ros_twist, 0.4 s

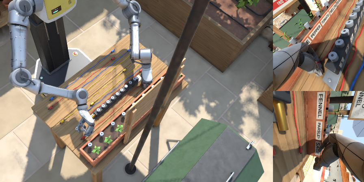R 747 -403 84, 21 -79 -57, 97 26 0, 11, tips 17 32 122, 18 70 124, 7 47 80, -10 43 71. L 746 154 2, 0 0 -100, -84 53 0, 0, tips 18 -40 121, 19 -63 121, 7 -47 73, -11 -44 65. Base. Camera 1229 -707 1708, -25 41 -88, 72 68 11

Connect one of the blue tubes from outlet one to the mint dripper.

right_twist: {linear: {x: 0.000, y: 0.000, z: 0.000}, angular: {x: 0.00, y: 0.00, z: 0.00}}
right_gripper: {position: 0.011}
right_thumb: {thumb_x: 0.000, thumb_y: 0.000, thumb_z: 0.000}
right_index: {index_x: 0.000, index_y: 0.000, index_z: 0.000}
right_middle: {middle_x: 0.000, middle_y: 0.000, middle_z: 0.000}
right_ring: {ring_x: 0.000, ring_y: 0.000, ring_z: 0.000}
left_twist: {linear: {x: 0.001, y: 0.000, z: 0.007}, angular: {x: 0.00, y: 0.00, z: 0.00}}
left_gripper: {position: 0.000}
left_thumb: {thumb_x: 0.003, thumb_y: 0.000, thumb_z: 0.000}
left_index: {index_x: 0.000, index_y: 0.000, index_z: 0.000}
left_middle: {middle_x: 0.000, middle_y: 0.000, middle_z: -0.010}
left_ring: {ring_x: 0.000, ring_y: -0.003, ring_z: -0.007}
cmd_vel: {linear: {x: 0.000, y: 0.000}, angular: {z: 0.000}}
